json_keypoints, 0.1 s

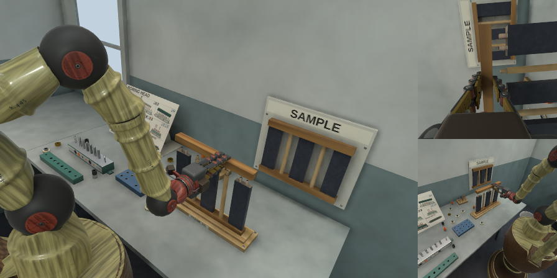R 518 -217 294, 98 -21 -2, -1 4 -100, 25. Base. Camera -231 -486 812, 80 35 -48, 44 -89 9
{"arm": {"points": [400.2, -192.4, 295.8, 517.8, -217.9, 316.5, 517.4, -216.3, 271.2]}, "base": [0.0, 0.0, 0.000]}

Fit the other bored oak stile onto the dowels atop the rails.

{"arm": {"points": [400.0, -193.8, 282.5, 517.5, -218.1, 293.4, 517.7, -217.4, 272.7]}}
